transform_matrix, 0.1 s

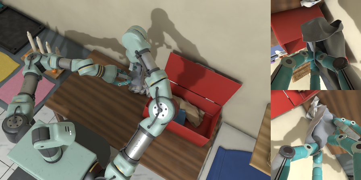R 559 -57 365, 34 0 -94, -46 87 -17, 16, tips 0 -4 144, 28 16 146, -8 9 144. L 545 -28 210, 51 -73 -45, 82 57 0, 1, tips 0 5 148, 7 -7 148, -8 -7 148. Base. Camera -84 -304 1232, 49 18 -85, 49 -87 10
right matrix: -0.817 -0.464 0.342 0.559 -0.493 0.870 0.000 -0.057 -0.297 -0.169 -0.940 0.365; gripper: 0.016; thumb: 0.000 -0.004 0.144; index: 0.028 0.016 0.146; middle: -0.008 0.009 0.144
left matrix: -0.255 0.824 0.506 0.545 0.373 0.567 -0.735 -0.028 -0.892 0.001 -0.452 0.210; gripper: 0.001; thumb: 0.000 0.005 0.148; index: 0.007 -0.007 0.148; middle: -0.008 -0.007 0.148
base: 0.000 0.000 0.000

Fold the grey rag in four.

right matrix: -0.817 -0.463 0.343 0.558 -0.493 0.870 -0.001 -0.057 -0.298 -0.170 -0.939 0.365; gripper: 0.002; thumb: 0.000 0.004 0.139; middle: 0.001 -0.001 0.138
left matrix: -0.260 0.829 0.495 0.545 0.383 0.560 -0.735 -0.025 -0.886 -0.002 -0.463 0.211; gripper: 0.019; thumb: 0.000 -0.016 0.136; index: -0.015 0.009 0.131; middle: 0.015 0.009 0.130
